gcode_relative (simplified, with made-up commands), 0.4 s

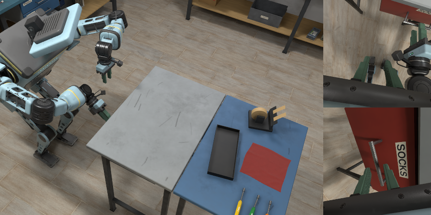R 572 -1 728, 77 -1 -64, 64 0 77, 30. L 472 141 882, 1 -1 -100, 1 -100 1, 35. Base. Camera 1273 -838 2061, -28 60 -75, 88 48 6

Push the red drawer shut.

T1 G91 G1 X-51.6 Y0.9 Z42.7
